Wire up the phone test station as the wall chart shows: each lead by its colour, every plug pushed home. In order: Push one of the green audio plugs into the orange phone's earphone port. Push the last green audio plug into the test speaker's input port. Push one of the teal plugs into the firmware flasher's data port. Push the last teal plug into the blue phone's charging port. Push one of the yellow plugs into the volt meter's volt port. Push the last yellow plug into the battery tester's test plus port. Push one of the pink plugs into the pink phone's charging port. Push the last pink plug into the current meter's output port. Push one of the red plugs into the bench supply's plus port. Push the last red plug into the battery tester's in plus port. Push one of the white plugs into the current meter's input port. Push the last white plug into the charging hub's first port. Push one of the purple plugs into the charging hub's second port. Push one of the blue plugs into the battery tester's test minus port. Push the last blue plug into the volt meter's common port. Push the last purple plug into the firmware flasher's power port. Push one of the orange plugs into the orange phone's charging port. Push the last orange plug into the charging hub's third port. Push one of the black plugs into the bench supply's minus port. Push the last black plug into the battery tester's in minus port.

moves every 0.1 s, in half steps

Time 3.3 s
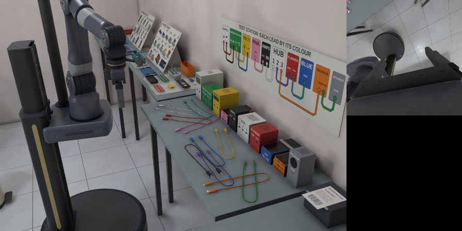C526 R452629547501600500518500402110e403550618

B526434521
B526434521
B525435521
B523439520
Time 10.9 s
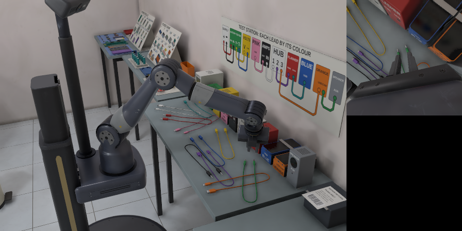C526 R575691554510591541597500475020e492607555

R524532516498484501500
R511526507500494500500
R501514502
hold
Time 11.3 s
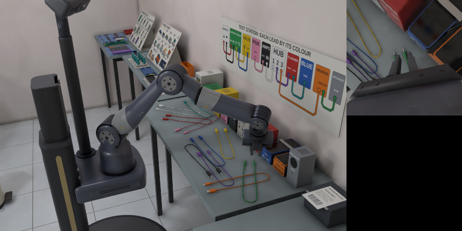C526 R578696555508591541598501480020e497612555

hold
hold
R497510499500502500500
R497522502500504500500
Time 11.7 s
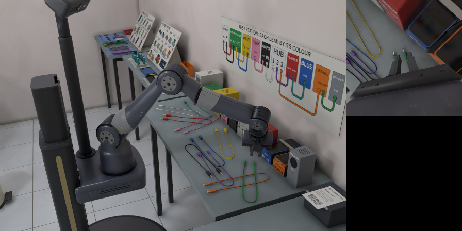C526 R578697555508591541598500479020e497612555

R495534503500506500500
R495536503499506498500
R496536500500504500500
R497530499500502500500
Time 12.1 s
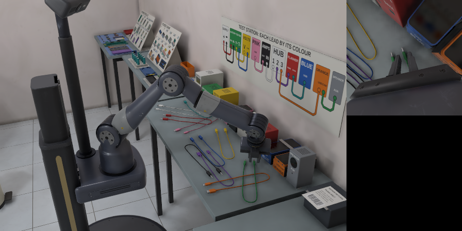C526 R577705556510591541597500475020e498613555

R497522499
R498512501
hold
hold
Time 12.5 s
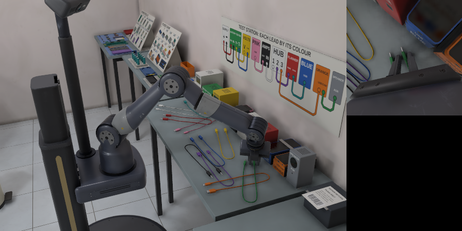C526 R577707556510591541597500475020e499614554

R500502500500500500480
hold
hold
hold
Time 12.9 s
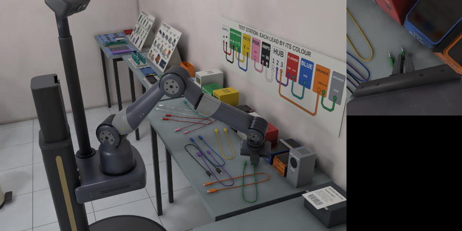C526 R577707556511591541597500475008e499614554

hold
hold
R496488500
R495470499
R499438494
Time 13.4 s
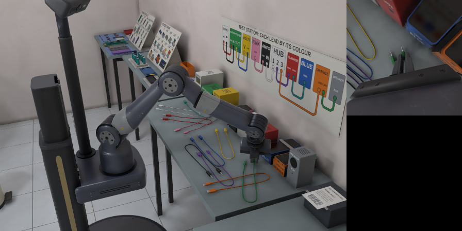C526 R577703555510591541597500475008e498613554

R500422488500502500500
R503430475500514500500
R506454459502530499500
R508476455502542499500
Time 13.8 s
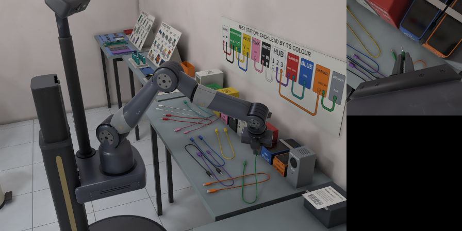C526 R578690548517590539592500460008e494609553

R509488460500550500500
R507494465499554498500
R507496465499556498500
R506496466500554500500
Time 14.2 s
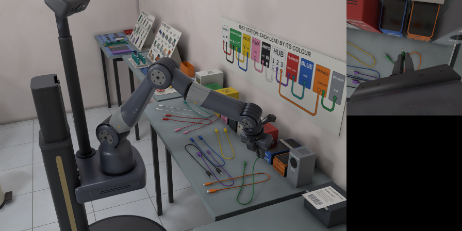C526 R580689541531590529569500427008e489605553

R507496465500554500500
R511500463499554498500
R518504464499550498500
R532516472500532500500
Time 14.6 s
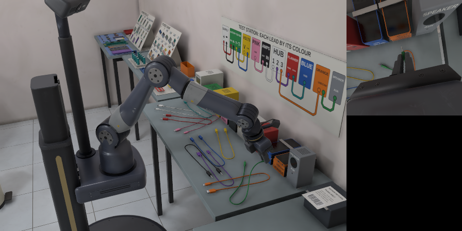C526 R584690533540590516537500407008e487603553

R543526482500516500500
R536526495
R524518504499502498500
R510506505
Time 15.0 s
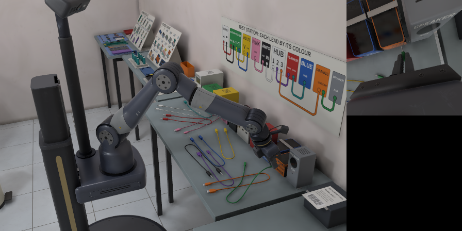C526 R591695532540590514533500405008e493609552

hold
hold
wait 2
R500500500
R503502501
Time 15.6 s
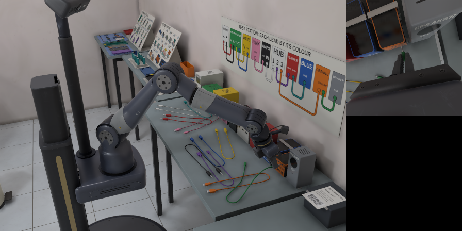C526 R591695532540590514533500405008e494609552

R504504502
R504502502
R507498503
R510498505
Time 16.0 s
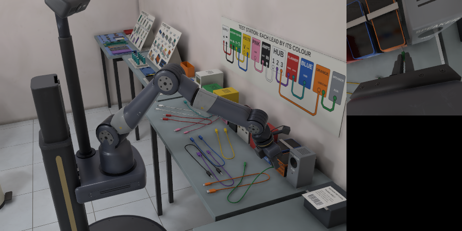C526 R593696533540590514533500406008e495610552

R513498506
R515500505501500497500
R521500508502500492500
R527500510503500489500
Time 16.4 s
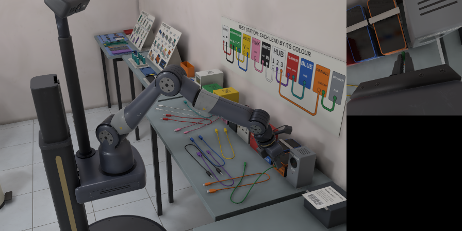C526 R595696534542589515533500406008e496612552

R524498509499500498500
R515496505496500509500
R515496505499500503500
R515498505502500492500
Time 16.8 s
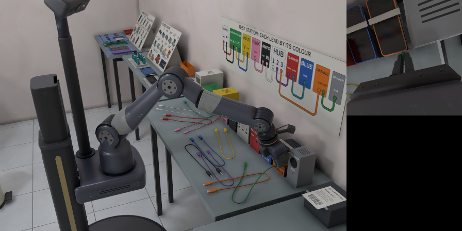C526 R596696534538591514533501406008e498614552

hold
hold
R504498502
R496498500
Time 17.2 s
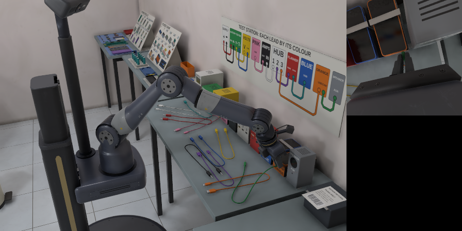C526 R596696534541590515533500406008e497613552

R495498499
hold
hold
R496498500500500500510
R496498500500500500507
